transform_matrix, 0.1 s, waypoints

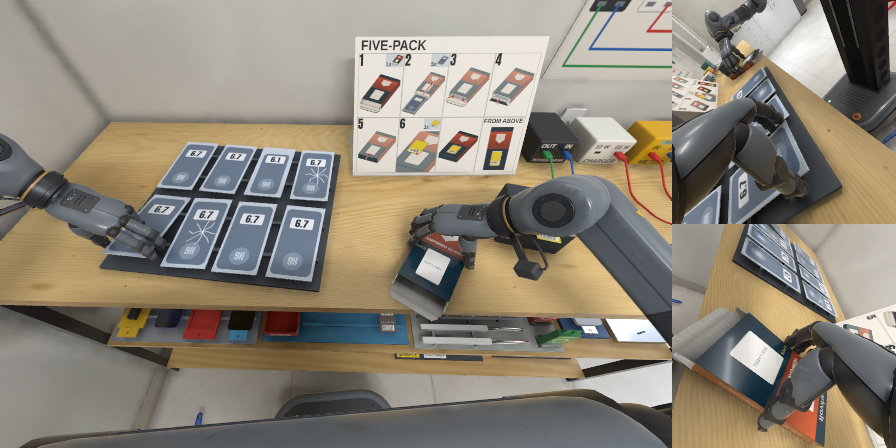R 393 -232 25, 5 -5 -100, 60 80 -1, 96, tips 17 -12 122, 29 101 124, 6 101 125, -17 100 121. L 436 373 39, 4 -2 -100, 21 98 -1, 85, tips 17 4 123, 28 -97 125, 6 -98 125, -13 -41 59. Base. Head -4 53. Camera 124 -4 483, 60 -4 -80, -7 -100 0
right matrix: -0.798 0.600 0.054 0.393 0.598 0.800 -0.049 -0.232 -0.072 -0.007 -0.997 0.025; gripper: 0.096; thumb: 0.017 -0.012 0.122; index: 0.029 0.101 0.124; middle: 0.006 0.101 0.125; ring: -0.017 0.100 0.121
left matrix: -0.977 0.210 0.041 0.436 0.209 0.978 -0.023 0.373 -0.045 -0.014 -0.999 0.039; gripper: 0.085; thumb: 0.017 0.004 0.123; index: 0.028 -0.097 0.125; middle: 0.006 -0.098 0.125; ring: -0.013 -0.041 0.059
base: 0.000 0.000 0.000
head: -0.073 0.921

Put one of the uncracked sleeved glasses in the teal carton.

right matrix: -0.798 0.599 0.056 0.393 0.598 0.800 -0.044 -0.232 -0.071 -0.002 -0.997 0.024; gripper: 0.082; thumb: 0.017 -0.003 0.125; index: 0.030 0.097 0.125; middle: 0.006 0.098 0.126; ring: -0.018 0.099 0.121
left matrix: -0.952 0.302 0.040 0.403 0.301 0.953 -0.024 0.275 -0.046 -0.010 -0.999 0.063; gripper: 0.069; thumb: 0.017 -0.011 0.125; index: 0.027 -0.088 0.126; middle: 0.006 -0.091 0.125; ring: -0.013 -0.042 0.058
base: 0.001 0.000 0.001
head: -0.062 0.918
